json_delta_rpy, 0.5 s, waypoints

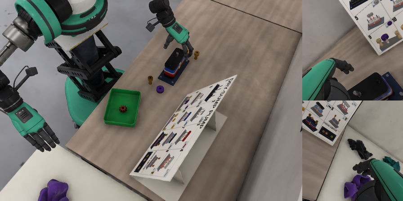R 462 -480 207, 0 0 -100, 100 0 0, 96, tips 15 -12 123, 21 106 124, 4 106 125, -13 107 122, -28 104 102. L 525 146 133, 0 1 -100, -98 -20 0, 94, tips 15 9 124, 24 -99 126, 6 -102 126, -10 -41 62, -22 -39 56. Base. Camera 953 -508 997, -34 39 -86, 74 67 1

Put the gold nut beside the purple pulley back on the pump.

{"right": {"thumb": {"thumb_x": -0.1, "thumb_y": 0.1, "thumb_z": 0.0}}, "left": {"position": {"x": 0.3, "y": -0.2, "z": 2.0}, "grip": 1.00, "thumb": {"thumb_x": 0.0, "thumb_y": 3.6, "thumb_z": -1.4}, "index": {"index_x": 0.0, "index_y": -5.8, "index_z": -1.5}, "middle": {"middle_x": 0.0, "middle_y": -4.0, "middle_z": -0.1}, "ring": {"ring_x": 0.0, "ring_y": 0.2, "ring_z": 2.6}, "little": {"little_x": 0.8, "little_y": 0.6, "little_z": 2.9}}}
